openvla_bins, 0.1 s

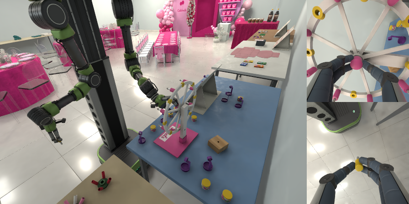R -585 226 899, 7 83 55, 53 43 -73, 6, tips 0 -13 144, 12 11 146, -12 11 146. L 129 27 814, 72 26 -64, 13 85 50, 17, tips 0 16 144, 12 -18 145, -12 -18 145. Base. Camera 740, -9 -83 -55

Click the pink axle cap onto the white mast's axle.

128 128 128 128 128 128 0 128 128 128 128 128 128 128 128 128 130 128 126 128 128 128 2 128 128 128 128 128 128 128 128 128 128 128 128
